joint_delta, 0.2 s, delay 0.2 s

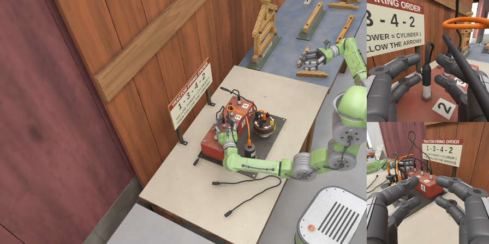R joints 46 -18 73 47 140 -135 61, 492 -276 241, 50 86 -5, 87 -50 0, 23, tips 19 -20 147, 18 20 146, -18 19 147, -18 -20 147. L joints 26 0 35 56 118 -83 21, 647 213 154, 72 -69 7, -69 -72 -3, 22, tips 19 19 146, 18 -19 147, -18 -19 147, -18 19 147. Torso joints 683. Base. Camera -132 1077 1423, 54 -42 -73, -73 -66 -16

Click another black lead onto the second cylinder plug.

R500500500500500500500501t499500500i500501500m500500499r500500500 L522478523526500476540502t500501500i500500500m500499500r500501500 B500500500
